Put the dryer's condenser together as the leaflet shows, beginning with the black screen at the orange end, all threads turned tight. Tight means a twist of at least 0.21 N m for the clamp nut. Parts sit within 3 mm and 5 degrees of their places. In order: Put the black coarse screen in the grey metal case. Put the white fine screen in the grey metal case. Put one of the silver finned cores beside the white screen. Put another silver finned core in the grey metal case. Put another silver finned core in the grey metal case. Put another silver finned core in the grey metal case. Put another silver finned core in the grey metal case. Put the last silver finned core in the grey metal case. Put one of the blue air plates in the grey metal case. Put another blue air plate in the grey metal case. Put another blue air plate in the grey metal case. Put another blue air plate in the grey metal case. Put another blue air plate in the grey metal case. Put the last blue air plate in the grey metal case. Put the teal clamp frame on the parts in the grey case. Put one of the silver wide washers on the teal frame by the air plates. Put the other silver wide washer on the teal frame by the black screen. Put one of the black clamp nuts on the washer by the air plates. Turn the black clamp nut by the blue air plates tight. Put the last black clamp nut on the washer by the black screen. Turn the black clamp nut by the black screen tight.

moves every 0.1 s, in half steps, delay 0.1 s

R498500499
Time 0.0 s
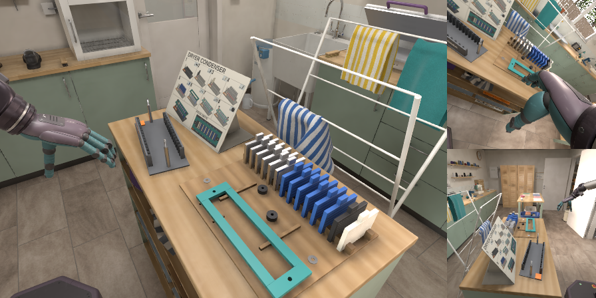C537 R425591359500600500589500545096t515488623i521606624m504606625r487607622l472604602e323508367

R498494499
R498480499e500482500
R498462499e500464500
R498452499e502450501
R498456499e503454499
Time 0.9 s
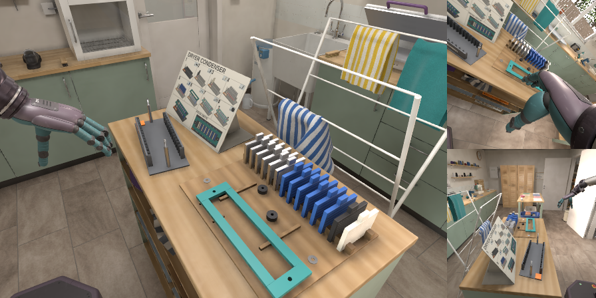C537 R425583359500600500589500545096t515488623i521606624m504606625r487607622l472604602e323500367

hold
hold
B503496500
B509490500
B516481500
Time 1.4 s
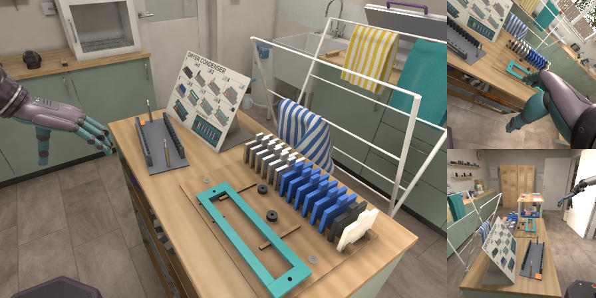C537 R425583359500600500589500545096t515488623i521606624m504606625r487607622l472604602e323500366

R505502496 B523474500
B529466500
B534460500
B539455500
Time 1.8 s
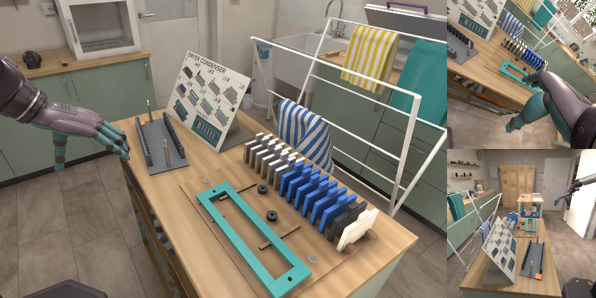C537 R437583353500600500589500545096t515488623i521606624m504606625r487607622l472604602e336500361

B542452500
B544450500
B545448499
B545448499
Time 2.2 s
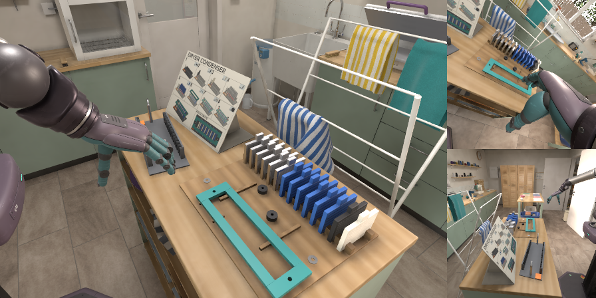C537 R462583343500600500589500545096t515488623i521606624m504606625r487607622l472604602e361500351

B543450500
B541452500
B538456500
B534461500
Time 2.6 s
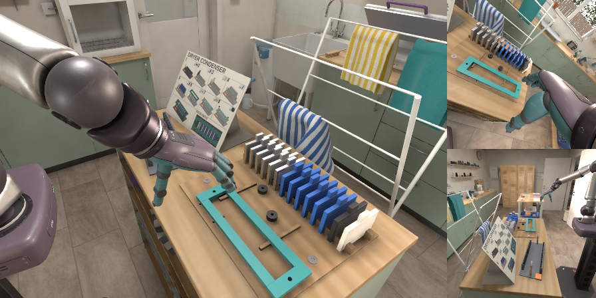C537 R489583332500600500589500545096t515488623i521606624m504606625r487607622l472604602e387500340

B528468500
B522474500
B516482500
B509490500
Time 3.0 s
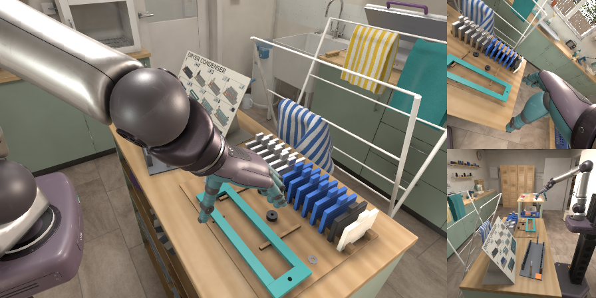C537 R507583325500600500589500545096t515488623i521606624m504606625r487607622l472604602e405500333

hold
hold
hold
hold
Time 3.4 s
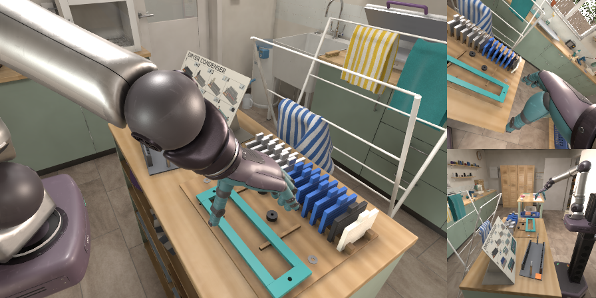C537 R509583324500600500589500545096t515488623i521606624m504606625r487607622l472604602e408500332

hold
Rm500499500
Ri498500500m500488501r500494501l500499500
Ri496500500m500457488r500467498l502482507
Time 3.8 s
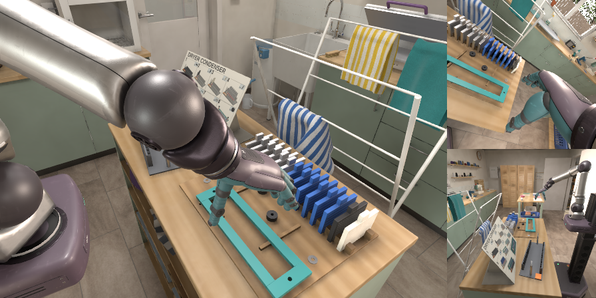C537 R510583324500600500589500545096t515488623i521606624m504606625r487607622l472604602e408500332

Ri495500500m502443464r502439474l505451500
Rm502458455r502446453l507438474
Ri498500500m502482467r504472453l505458454
Rl503486462
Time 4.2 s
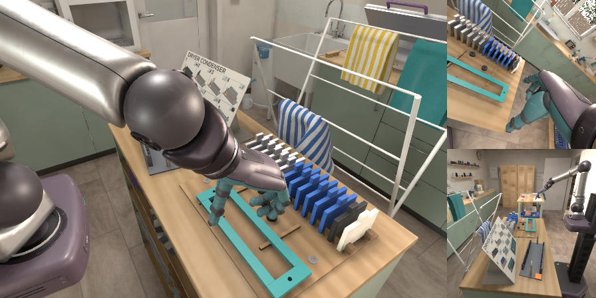C537 R510583324500600500589500545073t515488623i516604624m505548592r489546596l476552600e408500332

Rm500498493r500499492l500501483
Rr500500498l501501494
R507504504t500510501i500490501m500500497r500501496
R527514517t500512501i500489501
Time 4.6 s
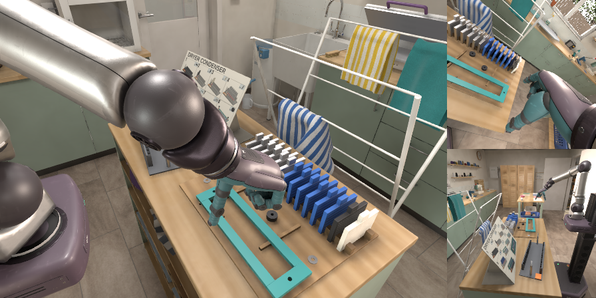C537 R510583324500600500589500545072t515488623i515606624m506543575r490540570l478539562e408500332

R555528533500498500500t500514501i500486501l500500499
R582544550500496500500t500512500i500487500r500500499
R601554561t500513500i500487500
R610560569500496500500t500512500i500489500
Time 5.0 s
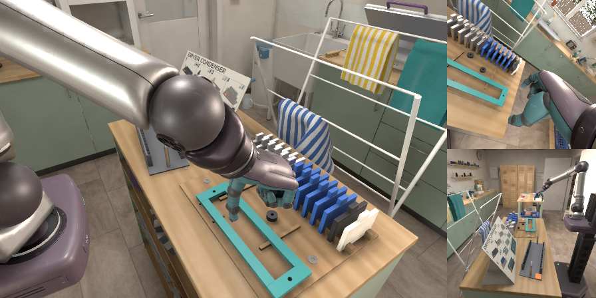C537 R516586328500600500589500546047t515504625i515588625m506543574r490540566l479539560e415500331

R614560571501496498500t500510500i500491500m500500499r500500499l500500499
R615562573501494498500t500501500i500497500m501500500l501500500
R616562572t500499500i500499500
R616562572501496498500t501514498i501485498m500500498r500500499l500500499
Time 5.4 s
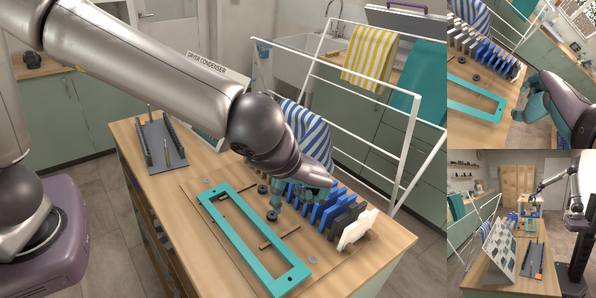C537 R534595338499600500588501548029t515516624i515576625m506543574r490540566l479539559e433505331

R616562572501496498500t500502500i500501500m499500500r500500501l499500500
R614560571499496497500r500500501l500500501
R614560571499496497500i499508501m500500501l500500501
R613560573499496497500
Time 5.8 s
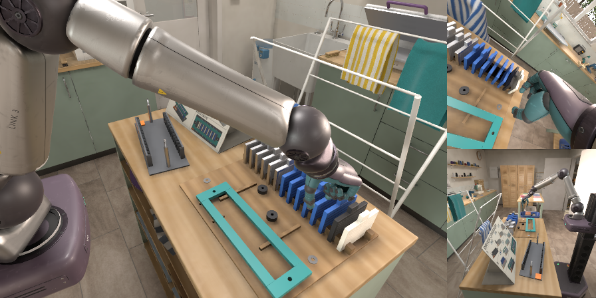C537 R552605350499600500586501550025t515519624i516575625m506543574r490540566l478539560e452514334

R614562571501496498500
R613566573501496498500
R602568564501496498500
R580570549
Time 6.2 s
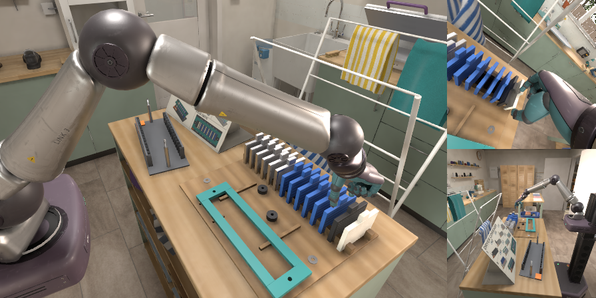C537 R571615361499600500585501552029t515516624i515577626m506543574r490540566l478539560e468529339

R553562532
R528540516
hold
hold
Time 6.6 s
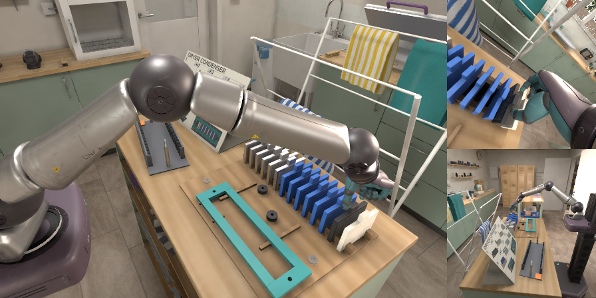C537 R581625368499600500585501553029t515516624i515577626m506543574r490540566l478539560e477542343

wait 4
R497498498
hold
R497496498
hold
hold
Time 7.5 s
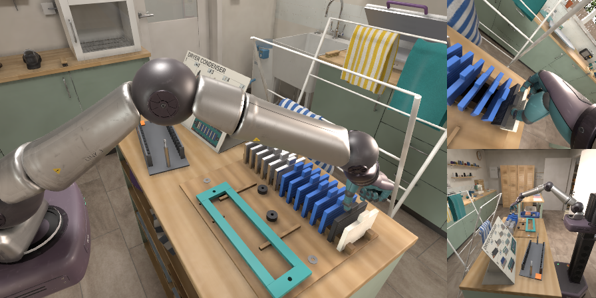C537 R582626368500600500585500553029t515516624i515577626m506543574r490540566l478539560e478543343

hold
R496508503500498500500t500506500i500495500
R495520504i500494500
R495530504t500506500i500494500
R497534501t500505500i500494500
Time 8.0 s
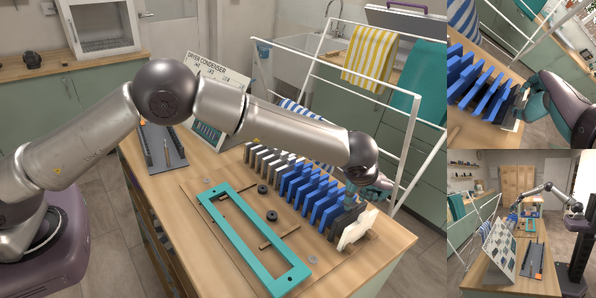C537 R582627368500600500584500554023t515521625i515573626m506543574r490540566l478539560e478543343

R496526500t500504500i500494500
Rt500504500i500494500
Rt500505500i500498500
Rt500505499i500494499r500500499l501500499
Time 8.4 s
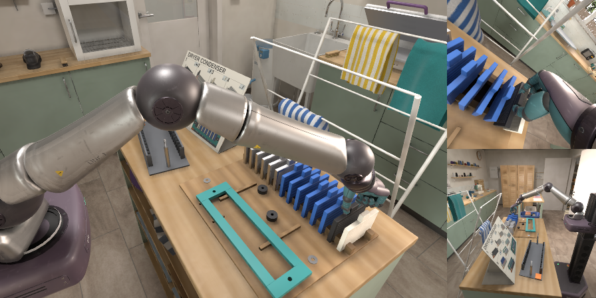C537 R581631368500600500584500554016t515525625i515568626m506543574r490540566l478539560e479545343

R498500499t501511497i502487496m500500498r500500497l501500498
Rt501517495i503480494m500500497l501500497
R498494499t501518495i503481494m500500497r500500497
R498472499t502519495i503481494m500500497r500500497l501500497
R498442499t502519494m500500497r500500497
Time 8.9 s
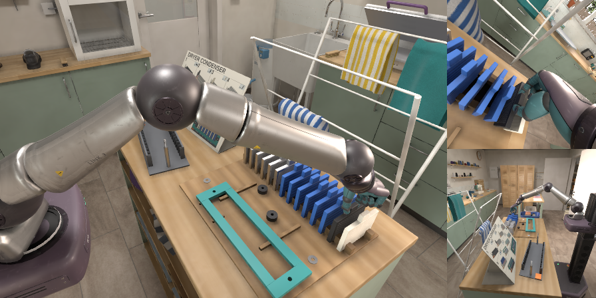C537 R581631368500600500584500554013t515526624i515566625m506543571r490540563l479539557e479545342

R498402499m500500497r500500497l500500498e479468513
R495376502m500500497r500500497l500500498
R485360510
R470364525m500500497r500501497l500501498
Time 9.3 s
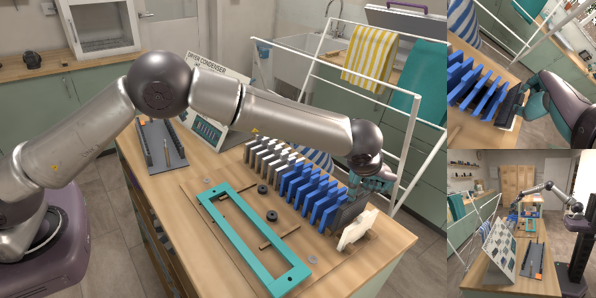C537 R581617368500600500584500554013t515527624i516566626m506544567r490540559l479539554e476540344

R442388546
R417420566499502502500
R398452583t502519495m500501498r500501499l500501499
R389476591500504500500
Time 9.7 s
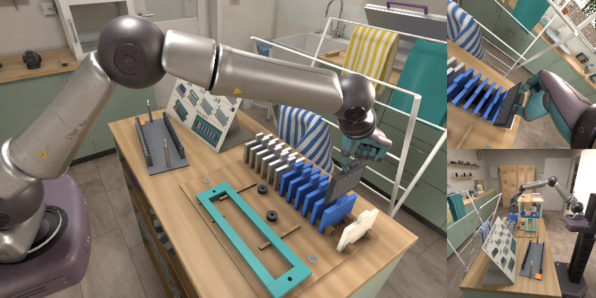C537 R573600376500600500584500554013t515527624i516566626m506544564r490541557l479540552e467529347

R385490594500504500500
R383496595r499501499l500501499
R381498594500504500500
R381498594
